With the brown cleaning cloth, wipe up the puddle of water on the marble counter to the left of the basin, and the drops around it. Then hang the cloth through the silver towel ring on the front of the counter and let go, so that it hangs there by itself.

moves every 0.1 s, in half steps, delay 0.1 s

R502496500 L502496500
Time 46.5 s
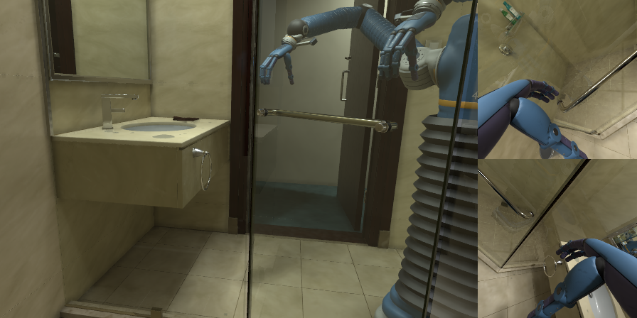C512 R539493598500600500419500441116t515473639i523611642m506611642r489611637e650410688 L599491464500600500581500559116t515527639i523389642m506389642r490388637e680438370

R496498512500504502500
R487500530500508502500 L504498499
R475502551499514504500 L504498499
R462504569501520506500
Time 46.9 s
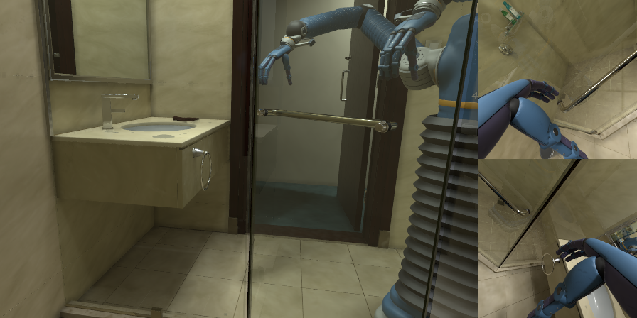C512 R537494602499600500417499445116t515473639i523611642m506611642r489611637e651410688 L599491464500600500581500559116t515527639i523389642m506389642r490388637e680438370

R456506580501524506500e506478487
R453506585501526508500e503476484
R453506587501526508500e496478485
R451506589501526508500e490478484
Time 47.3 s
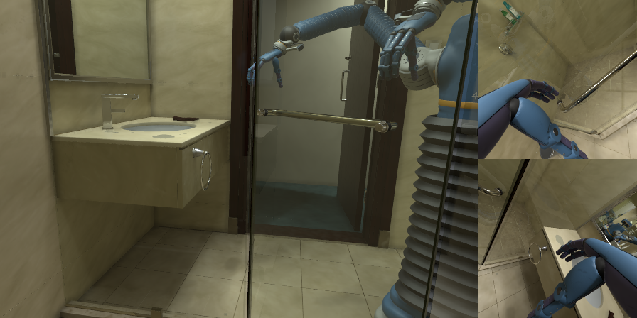C512 R527496619495600500408495460116t515473639i523611642m506611642r489612637e653406686 L599491464500600500581500559116t515527639i523389642m506389642r490388637e680438370

R450506591501526508500
R451508589501526508500
R453508589503528509500
R453506589503528509500
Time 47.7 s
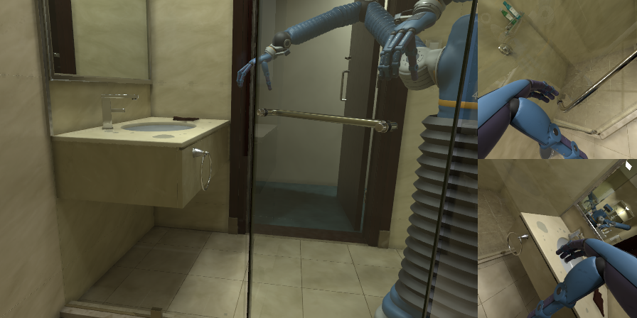C512 R514499641489599502402489481116t515473639i523611642m506611642r489612637e650401682 L599491464500600500581500559116t515527639i523389642m506389642r490388637e680438370

R453506587501526508500e463484480
R451506587501526508500
R451508589501526508500
R451506589501526508500
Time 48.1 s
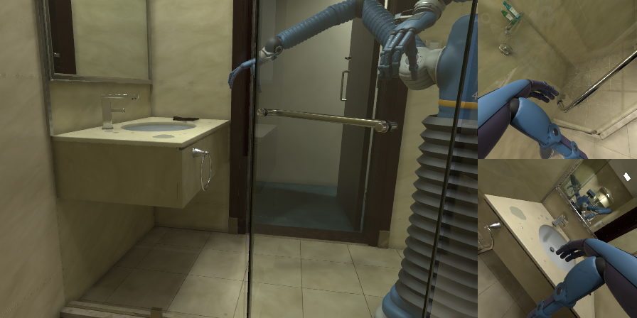C512 R503501661484599505401484501116t515473639i523611642m506611642r489612637e644399679 L599491464500600500581500559116t515527639i523389642m506389642r490388637e680438370

R451506589501526508500
R451506589503526509500
R451506587503526509500
R451506587501528508500
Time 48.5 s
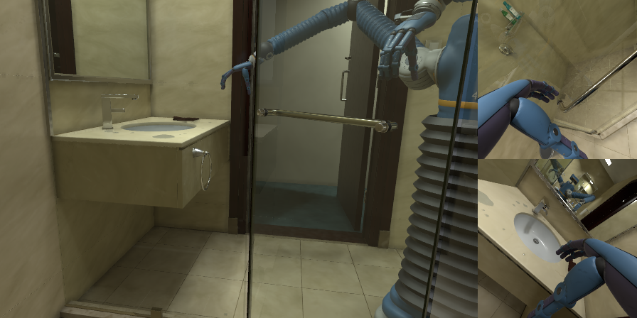C512 R491503680480598508404479519116t515473639i523611642m506611642r489612637e636404680 L599491464500600500581500559116t515527639i523389642m506389642r490388637e681438370

R451506589501528508500
R451508587503526507500
R449508587503526507500e448546510
R449506587501526508500e446548507
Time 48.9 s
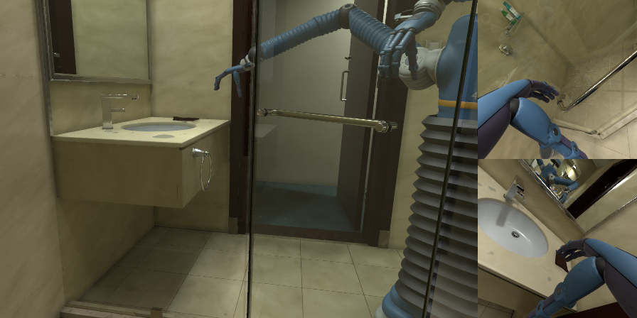C512 R482506697478597512410475535116t515473639i523611642m506611642r489612637e630410683 L599491464500600500581500559116t515527639i523389642m506389642r490388637e681438370

R452504583501526508500
R459506576501524508500
R465504563501520506500
R471502552503516505500
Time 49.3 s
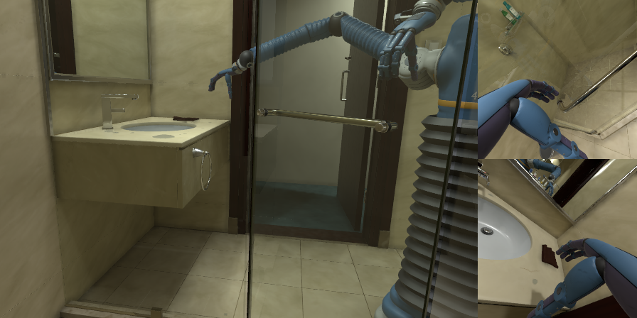C512 R472508715476596516419471551116t515473639i523611642m506611642r489612637e621419684 L599491464500600500581500559116t515527639i523389642m506389642r490388637e681438370

R481498531501510504500
R494496513
hold
R504494499502500500500
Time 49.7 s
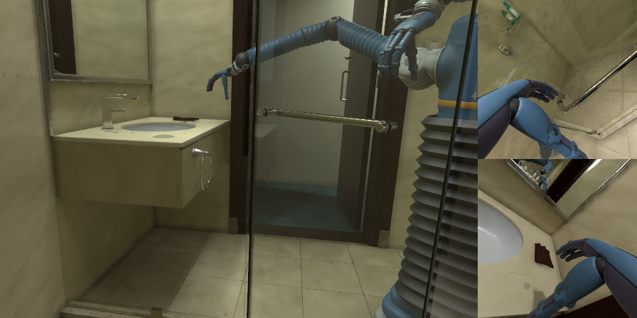C512 R468508721475595517423470556116t515473639i523611642m506611642r489612637e616424685 L599491464500600500581500559116t515527639i523389642m506389642r490388637e681438370

hold
hold
Rt508505502i500504499m500501500
Rt539529504i501518493m500509500r500505499
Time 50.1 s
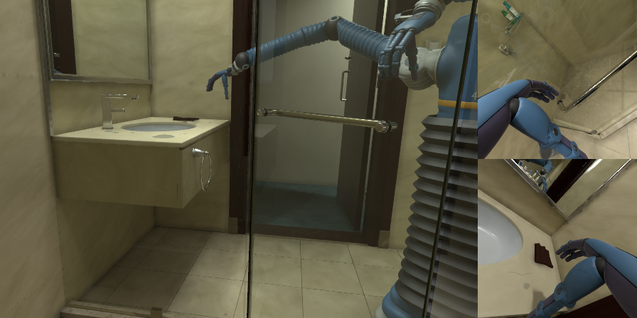C512 R468508721475595518423469556116t517474639i523612642m506611642r489612637e616424685 L599491464500600500581500559116t515527639i523389642m506389642r490388637e681438370

Rt567567490i502529487m499533495r498520496
Rt563600465i503540475m499542490r495537487
Rt518611446i502525483m498543482r494536484
Rt483581455i501513489m499527483r495525484
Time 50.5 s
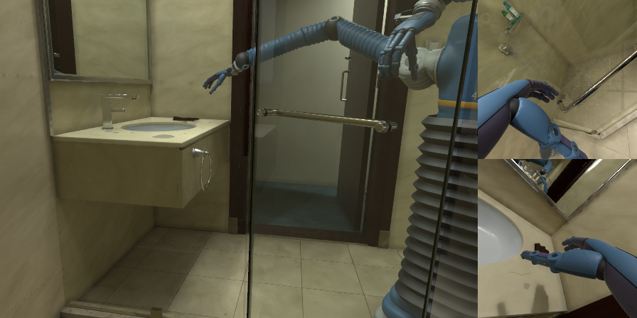C512 R468508721475595518423469556078t592556620i526649623m505650635r486641629e616424685 L599491464500600500581500559116t515527639i523389642m506389642r490388637e681438370

Ri501508491m499515487r497512489
Rm500507492r498509491
Rt491506498
R497506504t494504499
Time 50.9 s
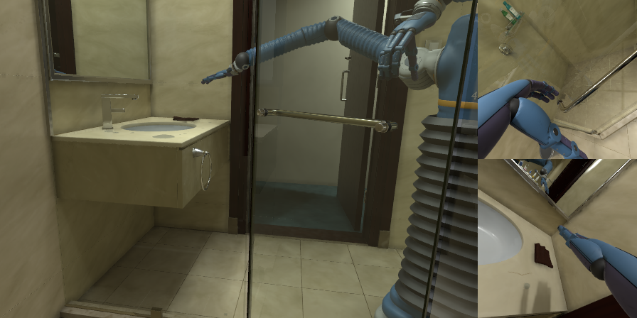C512 R468508721475595518423469556034t568617585i527660612m504671619r482662613e616424685 L599491464500600500581500559116t515527639i523389642m506389642r490388637e681438370

R486522512t495503499i500501500
R472542522
R463558530
R458568536
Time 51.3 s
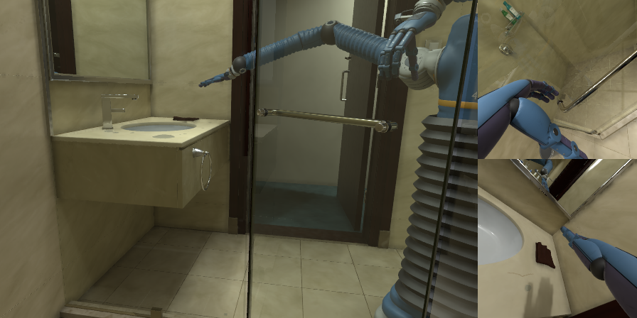C512 R463515724475595518423470556031t562620584i527661611m504672617r481663612e612429685 L599491464500600500581500559116t515527639i523389642m506389642r490388637e681438370

R455572537
R453574537
R451574537502502502500
R451572537
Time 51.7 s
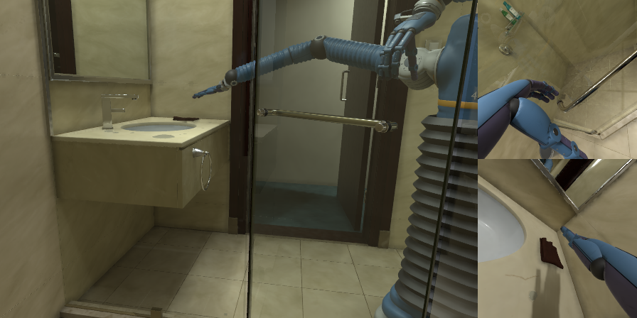C512 R453532732476595518423470556031t562620584i527661611m504672617r481663612e601447685 L599491464500600500581500559116t515527639i523389642m506389642r490388637e681438370

R451572538
R458572536
R464570531
R474560524
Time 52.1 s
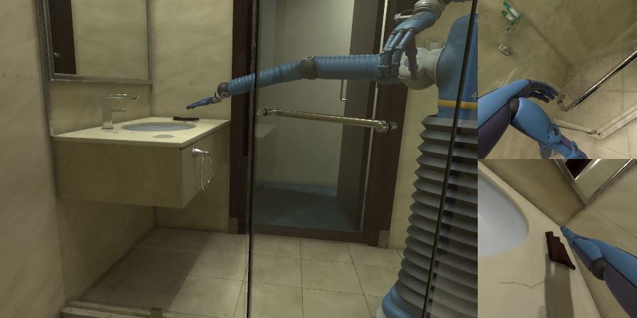C512 R443549740476595518423470556031t562620584i527661611m504672617r481663612e590472681 L599491464500600500581500559116t515527639i523389642m506389642r490388637e681438370

R483552515
R492538509
R497526506
R502510502
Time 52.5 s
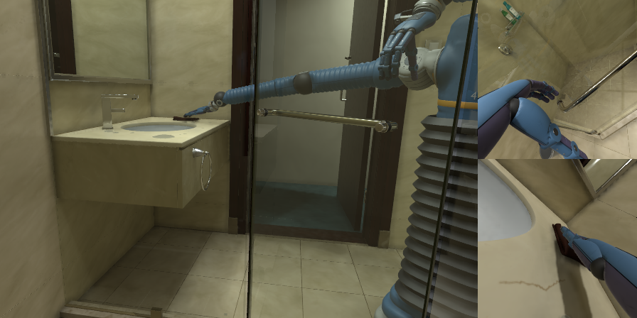C512 R438560744475595518423470556031t562620584i527661611m504672617r481663612e582491674 L599491464500600500581500559116t515527639i523389642m506389642r490388637e681438370

R504502499
R506494499
hold
hold
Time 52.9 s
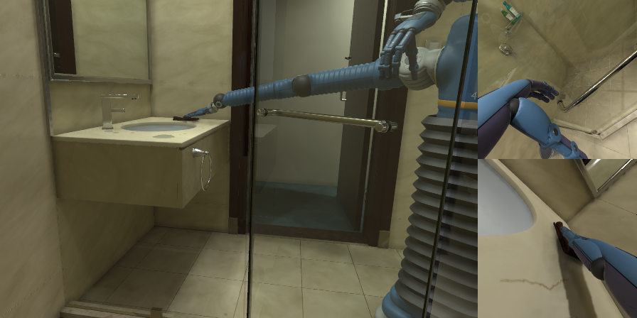C512 R438561744475595518423469556031t562620584i527661611m504672617r481663612e580494672 L599491464500600500581500559116t515527639i523389642m506389642r490388637e681438370

hold
hold
R507496497
R507498497
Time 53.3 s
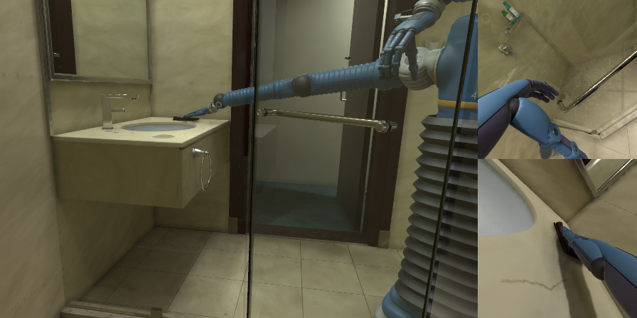C512 R438562744475595519423469556031t562620584i527661611m504672617r481663612e580494672 L599491464500600500581500559116t515527639i523389642m506389642r490388637e681438370

hold
R507496497
R507498497
hold
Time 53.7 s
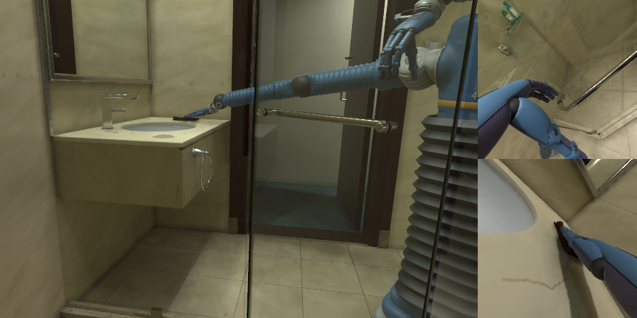C512 R438562744475595519423469556031t562620584i527661611m504673617r481663612e580494671 L599491464500600500581500559116t515527639i523389642m506389642r490388637e681438370

Rm500499501
hold
Rm500498502
Ri500499500
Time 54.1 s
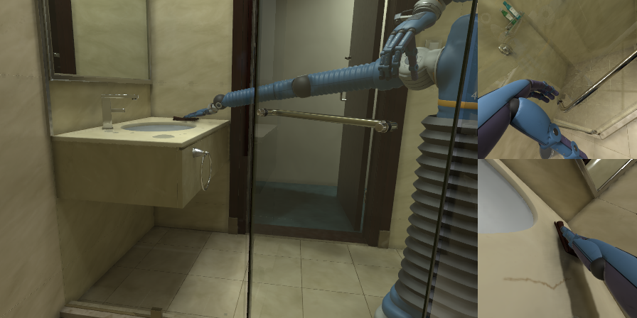C512 R438563744475595519423469556032t562620584i527661611m504673617r481663612e580495671 L599491464500600500581500559116t515527639i523389642m506389642r490388637e681438370

hold
R509496497
hold
R507496495m499498503
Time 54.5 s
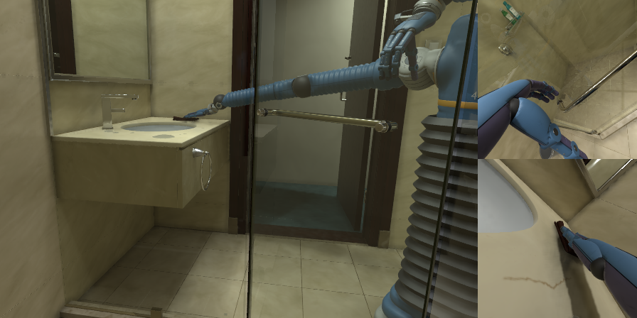C512 R438563744475595519423468556031t562620584i527661610m505673616r481663612e580495671 L599491464500600500581500559116t515527639i523389642m506389642r490388637e681438370

R507496495i501499501
R507498497
Rm500497503
Ri500499501
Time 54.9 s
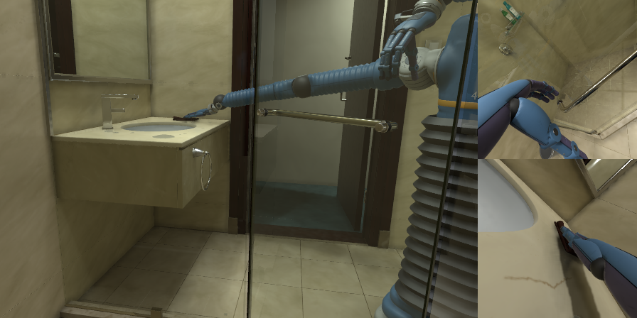C512 R438563744474595519423468556032t562620584i527661610m504673616r481663612e580495671 L599491464500600500581500559116t515527639i523389642m506389642r490388637e681438370

Ri500499502m500496504
hold
hold
R513494496
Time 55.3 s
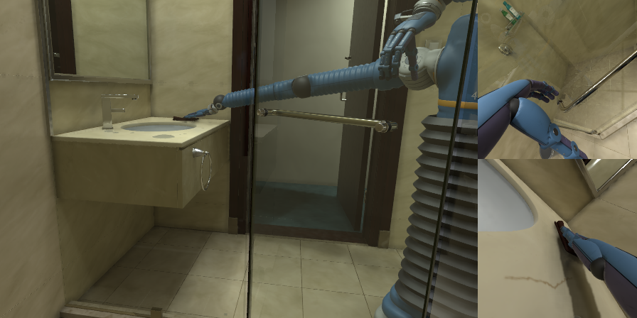C512 R438563744474595519423468556032t562620584i527661611m504673616r481663612e579495671 L599491464500600500581500559116t515527639i523389642m506389642r490388637e681438370

R526496492
R541496487m500496505
R558494481
R571494475m500495505
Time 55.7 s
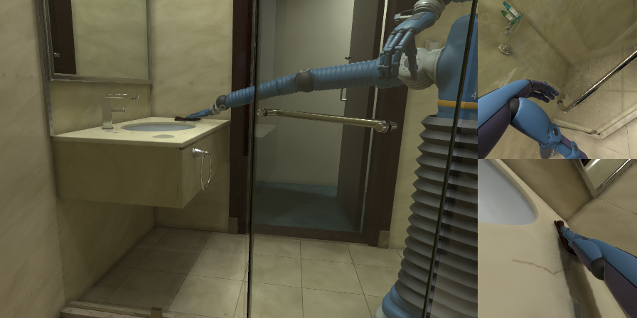C512 R442563743474595519424468556032t562620584i527661611m504673616r481663612e584488677 L599491464500600500581500559116t515527639i523389642m506389642r490388637e681438370

R578494472496500497500m500495505
R580496471
R578498468
R577498464
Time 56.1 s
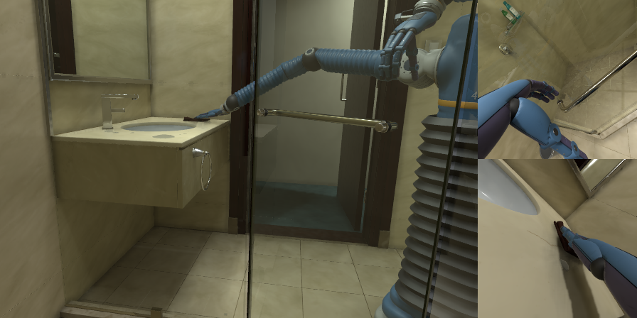C512 R457563738474595519423468555030t562620584i527660611m504671618r481663612e592462682 L599491464501600500581500559116t515527639i523389642m506389642r490388637e681438370

R574498456i499499501
R567498448497500495500m500497503
R557498440
R547498435
